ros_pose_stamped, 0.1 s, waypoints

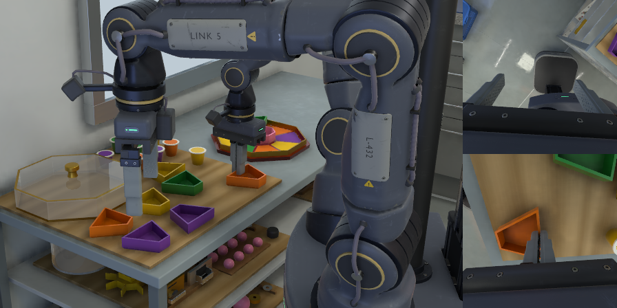R 287 -392 35, 0 0 -100, 86 -50 0, 2. L 386 199 265, 0 0 -100, 0 -100 0, 110. Base. Camera 202 1103 705, 6 -92 -39, -100 -7 2
right_pose: {position: {x: 0.2868, y: -0.3921, z: 0.0353}, orientation: {x: -0.867, y: -0.498, z: 0.000, w: 0.001}}
right_gripper: {position: 0.0019}
left_pose: {position: {x: 0.3857, y: 0.1988, z: 0.2649}, orientation: {x: -1.000, y: 0.000, z: 0.001, w: 0.000}}
left_gripper: {position: 0.1100}
base: {forward: 0.0000, left: 0.0000, turn_left: 0.000}

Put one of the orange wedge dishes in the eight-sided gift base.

right_pose: {position: {x: 0.2855, y: -0.3977, z: 0.0454}, orientation: {x: -0.868, y: -0.496, z: 0.003, w: 0.001}}
right_gripper: {position: 0.0000}
left_pose: {position: {x: 0.3857, y: 0.1982, z: 0.2650}, orientation: {x: -1.000, y: 0.000, z: 0.000, w: 0.000}}
base: {forward: 0.0002, left: -0.0001, turn_left: 0.000}
